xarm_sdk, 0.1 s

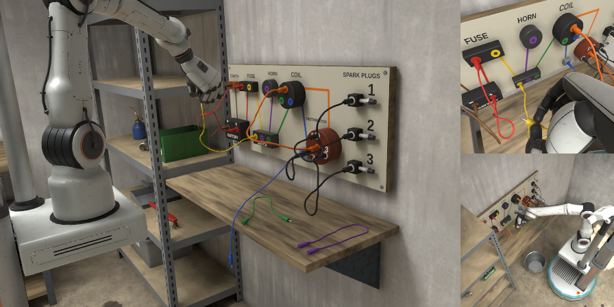R 596 316 1108, 13 56 -82, 67 -65 -34, 0, tips 25 51 155, 27 76 157, 9 64 89, -14 61 79, -31 60 72. Base. Camera -118 -1049 1315, 49 83 -26, 85 -52 -7
arm.set_servo_cartesian([596.2, 315.9, 1108.2, -157.3, -27.7, 34.8])
arm.set_gripper_position(0)
arm.move_thumb(24.8, 50.9, 154.7)
arm.move_index(26.9, 76.1, 157.3)
arm.move_middle(9.3, 63.7, 89.0)
arm.move_ring(-14.1, 61.2, 79.1)
arm.move_little(-31.1, 59.6, 71.8)
base.move(0.0, 0.0, 0.0)

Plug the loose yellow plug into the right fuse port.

arm.set_servo_cartesian([614.0, 319.6, 1115.6, -152.7, -26.4, 24.5])
arm.set_gripper_position(2)
arm.move_thumb(28.6, 76.1, 140.3)
arm.move_index(31.1, 52.5, 140.8)
arm.move_middle(9.3, 63.7, 89.1)
arm.move_ring(-14.6, 60.9, 79.2)
arm.move_little(-30.4, 59.3, 72.2)
